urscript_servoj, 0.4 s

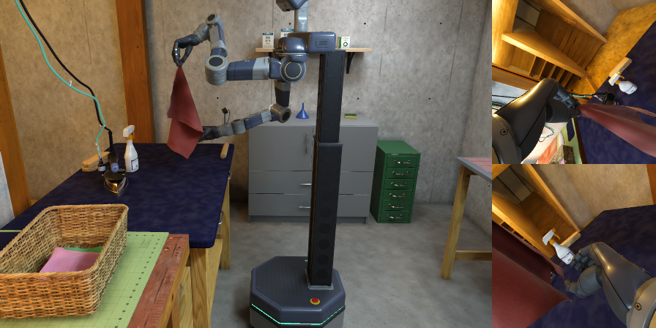R joints 75 20 -117 89 115 32 -10, 540 -57 1027, 67 69 -27, 72 -70 0, 29, tips 15 25 124, 21 69 125, 4 69 125, -12 69 121, -28 71 109. L joints 1 92 -53 81 25 -111 34, 573 27 1392, 26 32 -91, -96 14 -23, 0, tips 15 -41 126, 22 -51 126, 4 -48 126, -13 -47 122, -27 -48 109. Torso joints 763. Base. Camera 214 1794 1511, 3 -95 -32, -100 -3 0
servoj([1.3097, 0.3480, -2.0469, 1.5474, 2.0038, 0.5580, -0.1761]) # right
rq_move(177) # right
set_thumb([0.015, 0.025, 0.124]) # right
set_index([0.021, 0.069, 0.125]) # right
set_middle([0.004, 0.069, 0.125]) # right
set_ring([-0.012, 0.069, 0.121]) # right
set_little([-0.028, 0.071, 0.109]) # right
servoj([0.0144, 1.5999, -0.9235, 1.4095, 0.4339, -1.9443, 0.5949]) # left
rq_move(255) # left
set_thumb([0.015, -0.041, 0.126]) # left
set_index([0.022, -0.051, 0.126]) # left
set_middle([0.004, -0.048, 0.126]) # left
set_ring([-0.013, -0.047, 0.122]) # left
set_little([-0.027, -0.048, 0.109]) # left
set_torso([0.763])
set_base([0.000, 0.000, 0.0000])

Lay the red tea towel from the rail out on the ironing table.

servoj([1.1055, 0.2105, -1.7448, 1.4636, 1.9812, 0.4906, -0.2792]) # right
rq_move(178) # right
set_thumb([0.015, 0.024, 0.124]) # right
set_ring([-0.013, 0.070, 0.122]) # right
set_thumb([0.016, -0.060, 0.119]) # left
set_index([0.020, -0.039, 0.121]) # left
set_middle([0.005, -0.044, 0.123]) # left
set_ring([-0.013, -0.048, 0.122]) # left
set_base([0.000, 0.000, 0.0002])
